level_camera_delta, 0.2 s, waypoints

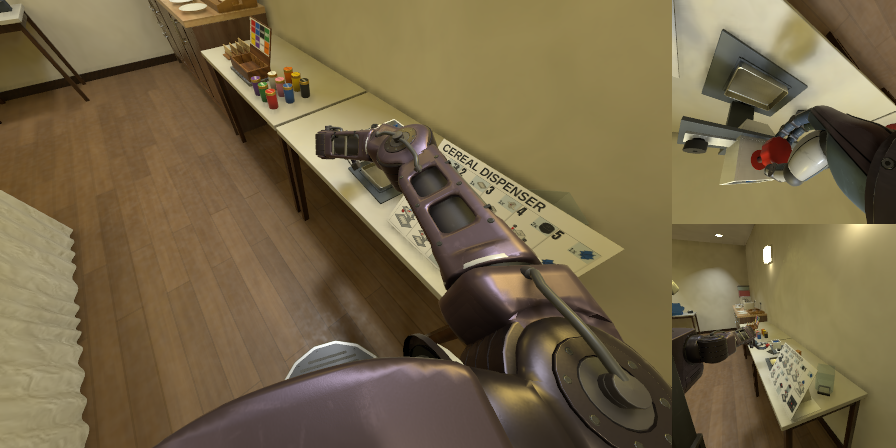R 106 446 613, 84 -1 55, -27 87 42, 32, tips 14 15 104, 21 60 105, 5 60 105, -9 36 47, -18 35 43. Base. Camera 641, 0 83 56, 100 0 0

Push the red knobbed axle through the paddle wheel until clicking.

R505500503500500500485t503537485i496481494m500480491r500499500l501499501 B500500500
